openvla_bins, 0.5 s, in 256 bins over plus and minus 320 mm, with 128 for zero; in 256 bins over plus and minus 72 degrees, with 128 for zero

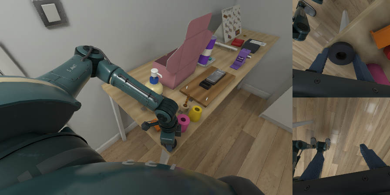R 486 203 228, 0 70 71, 94 24 -23, 84. L 104 189 537, 19 72 67, 24 -70 68, 56. Base. Head 35 46. Camera 532, 0 -70 -72

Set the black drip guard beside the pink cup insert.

128 128 128 128 128 128 194 128 128 128 128 128 128 173 128 128 128 128 128
